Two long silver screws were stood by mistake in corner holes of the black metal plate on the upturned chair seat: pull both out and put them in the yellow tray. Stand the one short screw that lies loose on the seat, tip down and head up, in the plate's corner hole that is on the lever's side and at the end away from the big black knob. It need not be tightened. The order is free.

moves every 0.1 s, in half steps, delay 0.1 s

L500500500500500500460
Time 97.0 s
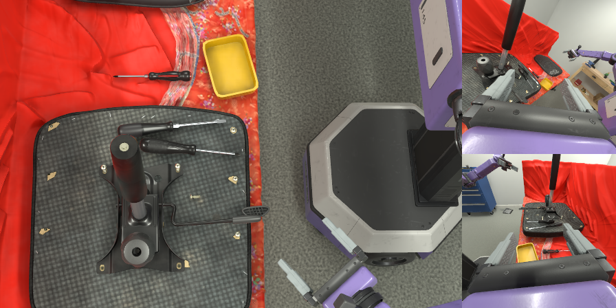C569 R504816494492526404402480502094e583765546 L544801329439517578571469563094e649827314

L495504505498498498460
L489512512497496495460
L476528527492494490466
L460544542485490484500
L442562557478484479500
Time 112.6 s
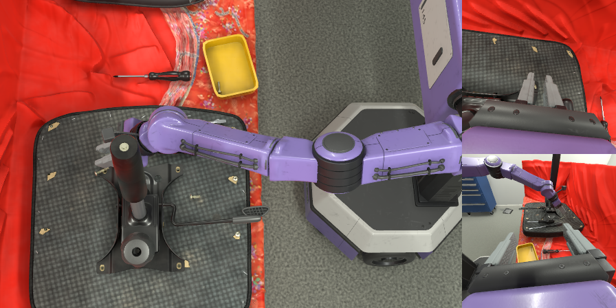C569 R504816494492526404402480502094e583765546 L445863389430571498498501600022e561801366

L471542481498468526500
L475544482497472522500
L482544488498480518500
L489538494498488510500
L497534495499494506500
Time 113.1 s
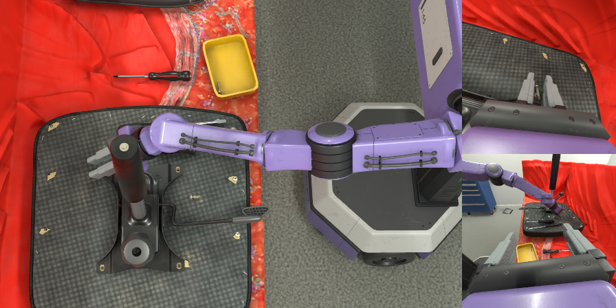C569 R504816494492526404402480502094e583765546 L440872385422560483479500598022e560811377

L498524498
L500516500
L500508500
hold
hold
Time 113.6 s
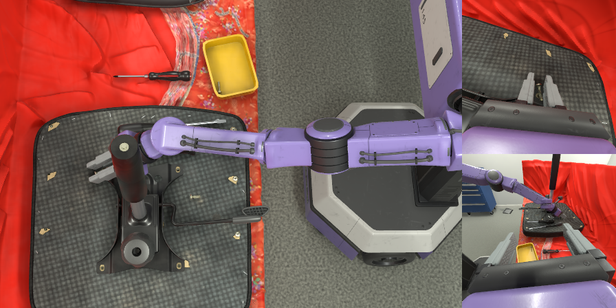C569 R504816494492526404402480502094e583765546 L440877385421559482478500597022e561815380

L500500500500500500478
hold
hold
hold
hold
L500494500
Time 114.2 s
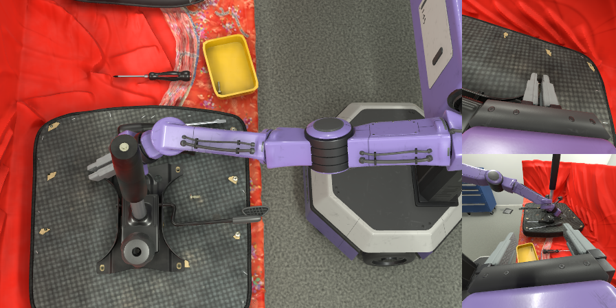C569 R504816494492526404402480502094e583765546 L440877385421559482478500597011e561815380

L500488500
L502472502
L507458506
L510444510
L514440511
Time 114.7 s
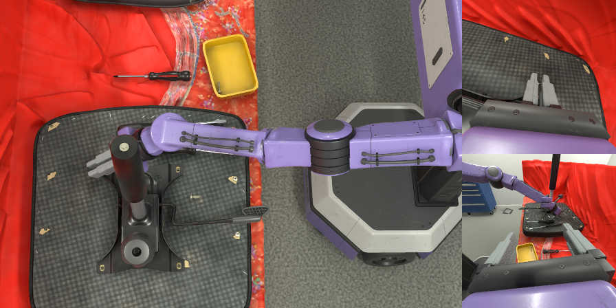C569 R504816494492526404402480502094e583765546 L441871386421559482478500597011e560808376

L512448511
L508460508
L505478505
hold
L502498500
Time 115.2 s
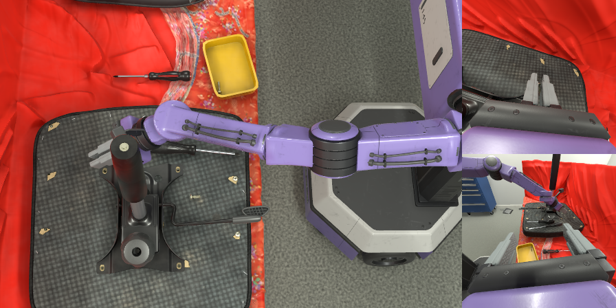C569 R504816494492526404402480502094e583765546 L443863388421559482478500597011e560800372

hold
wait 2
L508500508500502500500
L520500521500504498500
L542500540499510496500
L561500558500516492500
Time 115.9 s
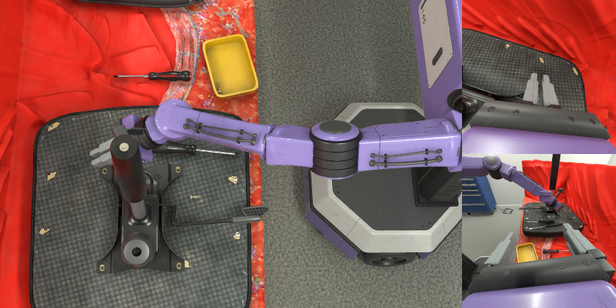C569 R504816494492526404402480502094e583765546 L444863390421559483479500598011e560797370

L583500580498520489500
L596500593499524487500
L605502601499526485500
L607502601499528485500
L609502602499528485500
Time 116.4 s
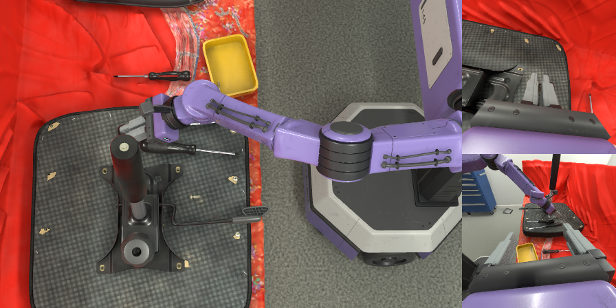C569 R504816494492526404402480502094e583765546 L462863407424565494495502600011e563785365

L608502604499528485500
L608502604499528485500e510460512
L608502604499528485500
L609506602499528485500
L607512601499528485500
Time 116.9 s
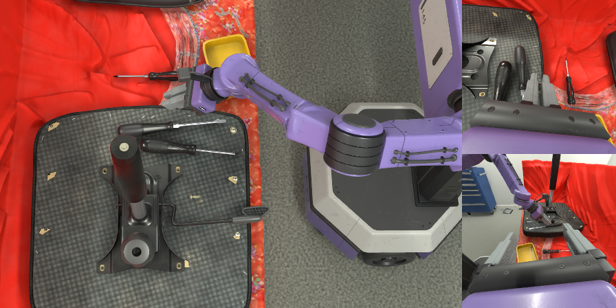C569 R504816494492526404402480502094e583765546 L485863428431572508515503599011e565777367

L602528596499526485500
L597546591499526487500
L588568583499526487500
L582586575499526487500
L570594564498522489500
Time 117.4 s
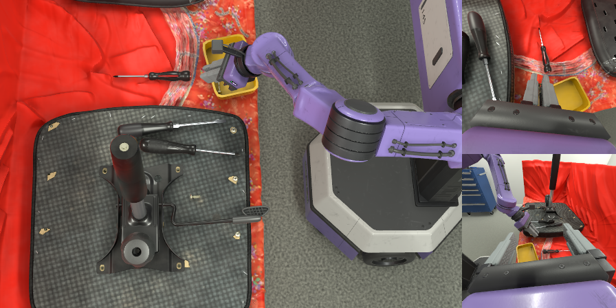C569 R504816494492526404402480502094e583765546 L505872447440578520533502594011e563780374

L558596554500516492500
L543588538501510494500
L529576525501508496500
L516554512
L507536504500502500500
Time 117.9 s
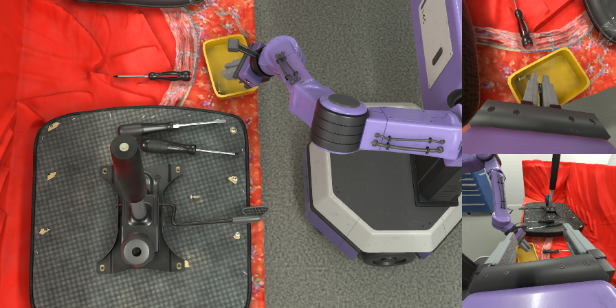C569 R504816494492526404402480502094e583765546 L515890456447581525543500590011e560792381

hold
L500506500
hold
hold
L500500500500500500516
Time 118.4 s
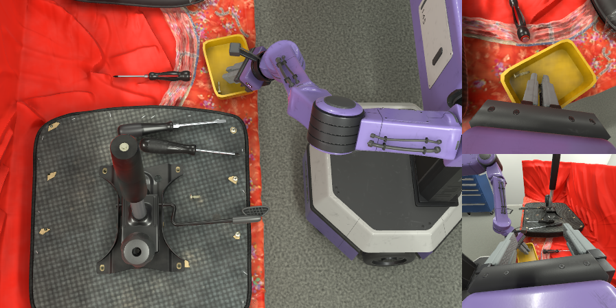C569 R504816494492526404402480502094e583765546 L516894457447581525543500590011e560794381

hold
hold
hold
L500494500
L500484498e502482500
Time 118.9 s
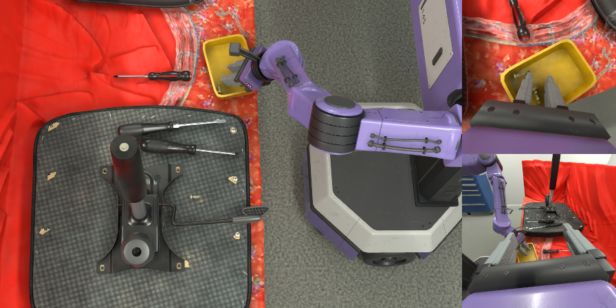C569 R504816494492526404402480502094e583765546 L516894457447581525543500590027e560794381

L498466489500498498500
L495448478499496494500
L488428461496492489500
L484414441494488482500
L479410420493484476500
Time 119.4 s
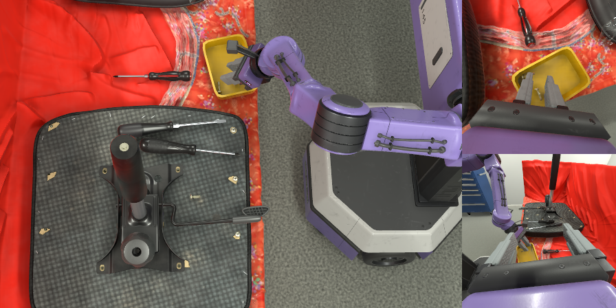C569 R504816494492526404402480502094e583765546 L514882451450584522540499592027e561784376

L474416402492482470500
L473428390493480466500
L470446383492478463500
L468464374492478463500
L465482368492478463500
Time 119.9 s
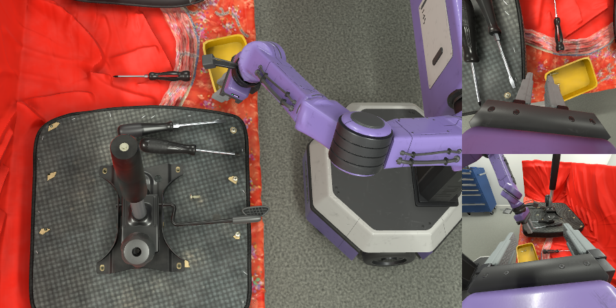C569 R504816494492526404402480502094e583765546 L508868429468594511525497597027e567775362

L465494361492478463500
L463500359490478463500
L463500359490478463500
L465500361490478463500
L466502364491478465500
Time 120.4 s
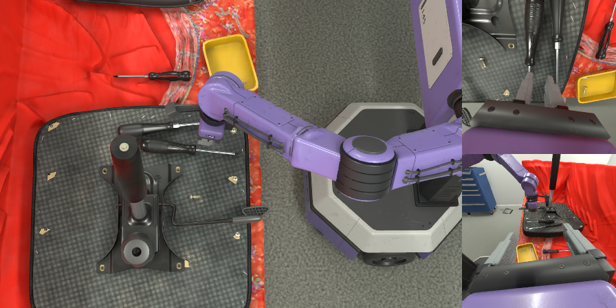C569 R504816494492526404402480502094e583765546 L501868400493600502509499600027e568779354

L465506368493480468500
L469514381493482474500
L473522400494486480500
L479524428494492489500
L487522454495496493500
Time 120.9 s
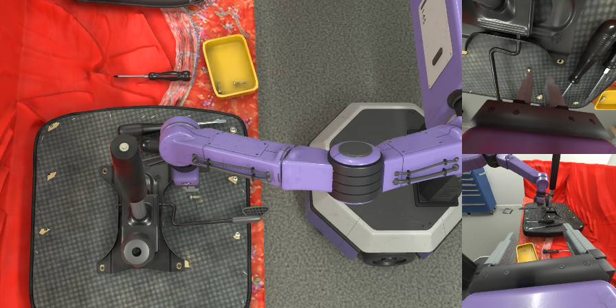C569 R504816494492526404402480502094e583765546 L494870376512599498497502600027e564788357

L493516476
hold
L499504496
hold
hold
hold
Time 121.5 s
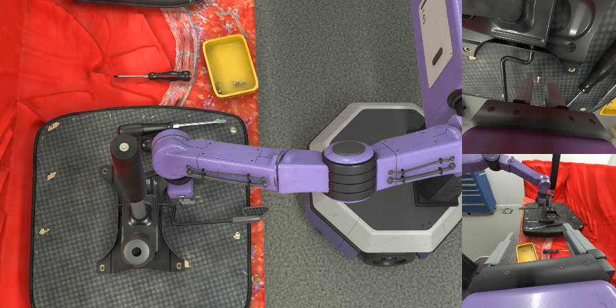C569 R504816494492526404402480502094e583765546 L493873373513599497497504600027e564791358

L498506500
L498510500
L498520500
L498526500
L498528500
L498526500
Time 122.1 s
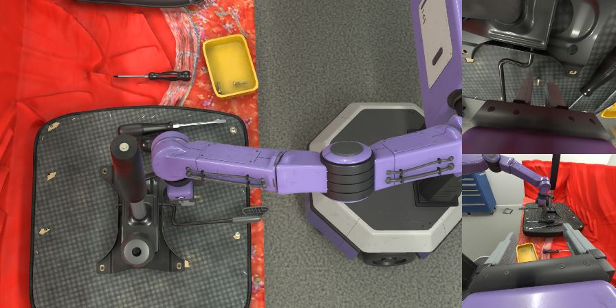C569 R504816494492526404402480502094e583765546 L493876373513599497497504600027e563793359

L500520500
L500512500
hold
L500504500
hold
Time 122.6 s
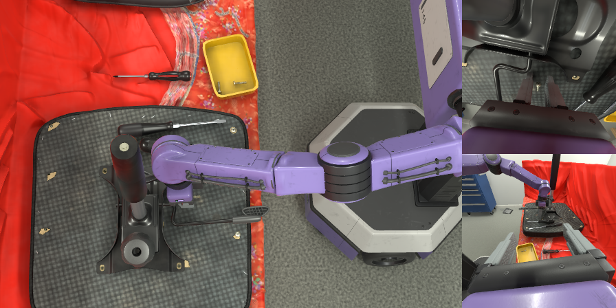C569 R504816494492526404402480502094e583765546 L493879373513599497497504600027e563795359

hold
L500504500500500500486
hold
hold
hold
L500504498500500500494
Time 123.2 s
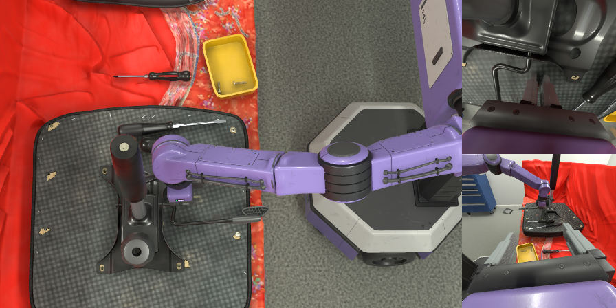C569 R504816494492526404402480502094e583765546 L493879373513599497497503600013e563795359

L500504498500500500494
L500504498500500500494
L500504498500500500494
L500502498500500500494
L500498498500500502500
L500490498499502506500
L500482500499504512500
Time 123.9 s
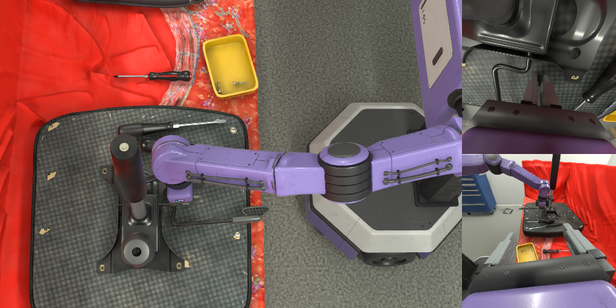C569 R504816494492526404402480502094e583765546 L493879373512599497497503600012e563794358

L500472502501506523500
L499468506503510531500
L500468508506512540500
L502472511507514542500e546454432
L503480513507514544500e549460437
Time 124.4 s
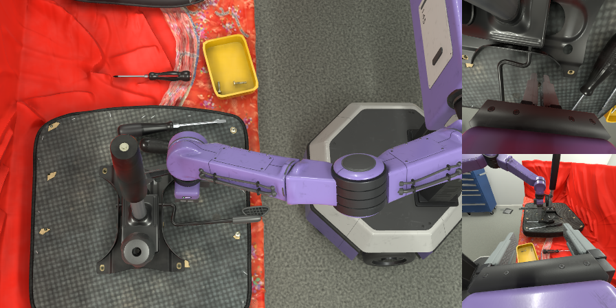C569 R504816494492526404402480502094e583765546 L493874374492600498502502600012e570785346

L505486515506514546500
L506490518506514546500
L508490518506514546500
L509490516506516546500
L509492516506516546500
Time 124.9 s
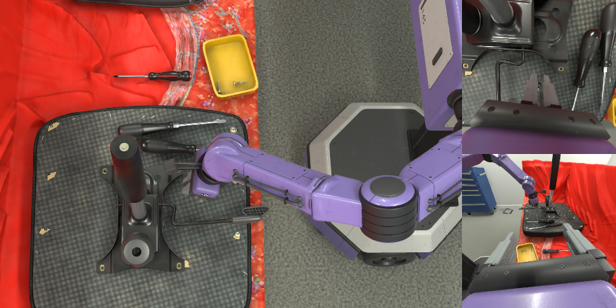C569 R504816494492526404402480502094e583765546 L494871377460591505512500599012e579780335

L511492517506516546500
L510490519506516546500
L512490519506516546500
L510488519506514546500
L511486517506514548500
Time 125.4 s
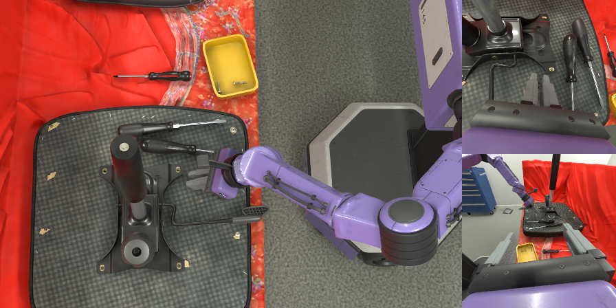C569 R504816494492526404402480502094e583765546 L496869381433573514523502597012e587785325

L509486516506514548500
L509488514506514548500
L509494514506514546500
L508500512505512542500
L504506511503510533500
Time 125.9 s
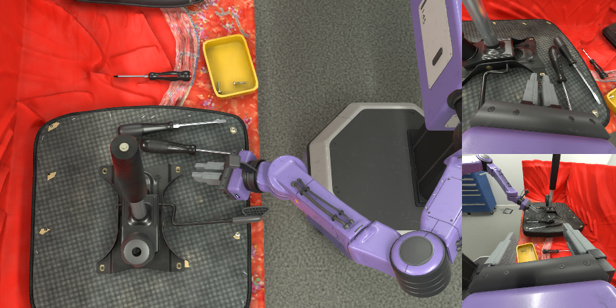C569 R504816494492526404402480502094e583765546 L498867384415547525532507595012e595801317

L500508508503508525500
L497508503
L498506502
hold
hold
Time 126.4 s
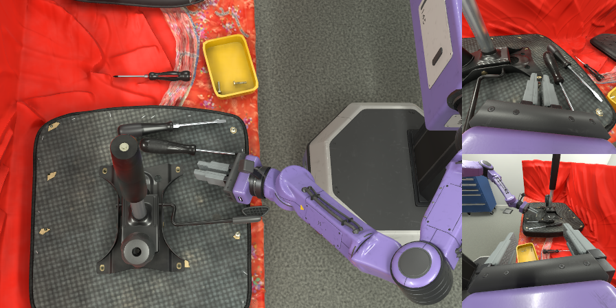C569 R504816494492526404402480502094e583765546 L498868386411534529535510593012e596806317

hold
L498502500
hold
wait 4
L493500503
L487502505
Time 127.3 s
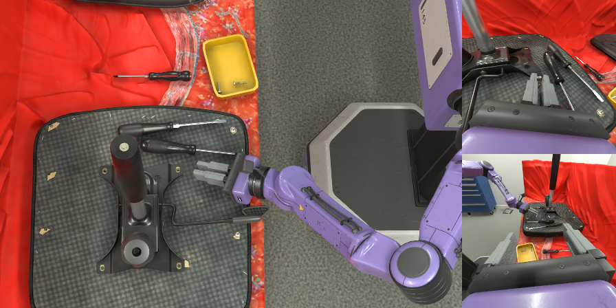C569 R504816494492526404402480502094e583765546 L498869386411534529534510593012e596807317

L471504510
L460506516
L453508520
L453512520
L462512516
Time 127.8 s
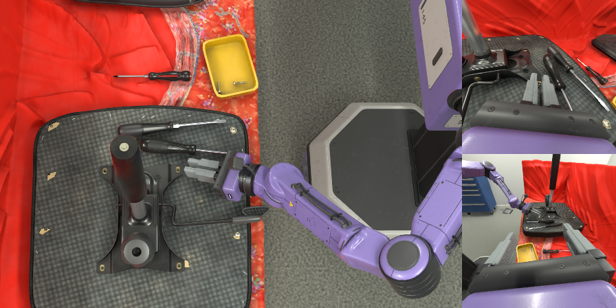C569 R504816494492526404402480502094e583765546 L491870388411534529535510593012e589807322

L473512511
L485510505
L491510502
L496510501
L500508500
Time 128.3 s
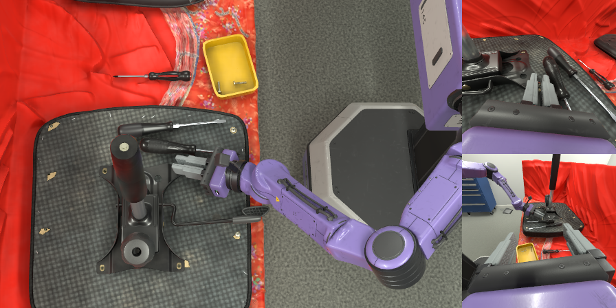C569 R504816494492526404402480502094e583765546 L486872390411534529534510593012e586809325

hold
L500502500
hold
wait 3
L502502498
hold
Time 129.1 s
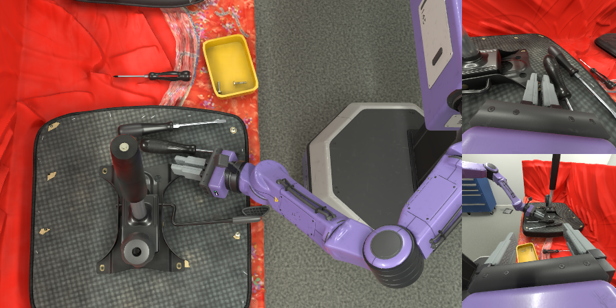C569 R504816494492526404402480502094e583765546 L486873390411534529534510593012e586809325

L502504498
hold
L500502498500500502510
L500502500500500502507
hold
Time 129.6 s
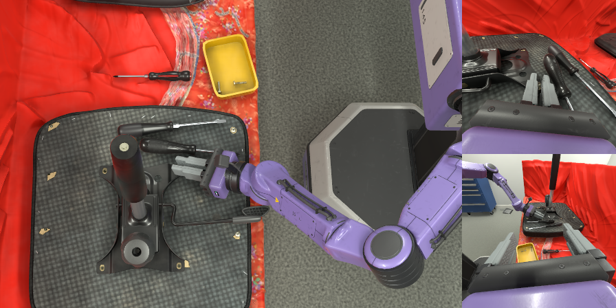C569 R504816494492526404402480502094e583765546 L486874390411534529535511593022e586810325

hold
L502500500
L505496497
L511492496498500498522
L522482493499500494500
